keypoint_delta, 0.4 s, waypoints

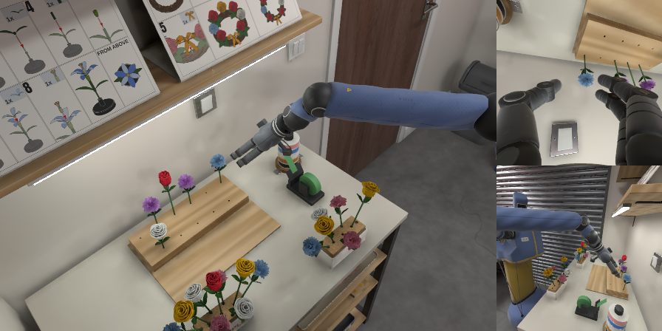R -61 935 974, -58 76 30, -56 -10 -82, 63, tips 0 -43 177, 15 42 178, -15 42 178. Base. Camera 1156, -4 72 70, 100 6 0

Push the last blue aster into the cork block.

R405536512529505510515515508t500501500i500500500m500500500 B500500500
